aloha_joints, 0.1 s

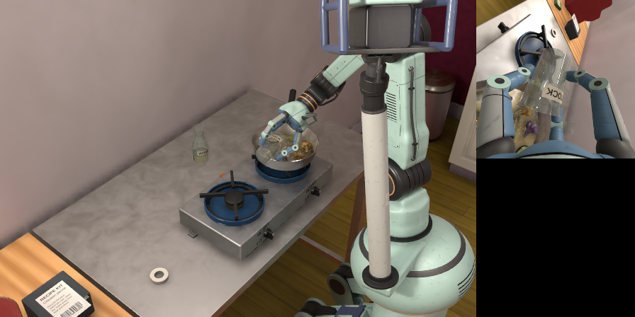R joints 19 -7 137 69 75 -84, 303 127 215, 18 86 -47, 87 9 49, 48, tips 0 -45 149, 22 15 148, -20 15 148. Torso joints 163. Base. Camera -436 1124 1137, 51 -60 -62, -77 -64 -1
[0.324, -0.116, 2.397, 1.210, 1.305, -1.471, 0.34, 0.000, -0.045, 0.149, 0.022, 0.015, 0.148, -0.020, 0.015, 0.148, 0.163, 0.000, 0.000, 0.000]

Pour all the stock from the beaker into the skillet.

[0.346, -0.086, 2.396, 1.224, 1.347, -1.495, 0.23, 0.000, -0.021, 0.145, 0.010, 0.000, 0.142, -0.009, 0.003, 0.142, 0.163, 0.000, 0.000, 0.000]
